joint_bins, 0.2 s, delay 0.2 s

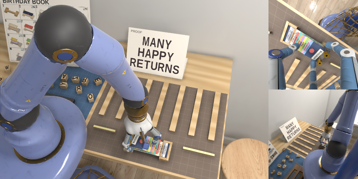R joints 67 32 26 136 -44 20 -113, 286 -215 58, 0 0 -100, -36 93 0, 72, tips 0 -51 146, 44 21 148, -28 16 149. Torso joints 579. Base. Camera -47 -514 896, 46 42 -78, 60 -80 -7

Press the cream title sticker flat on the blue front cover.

133 130 133 126 124 131 113 130 128 128 128 128 128 128 128 128 128 128 128 128 128
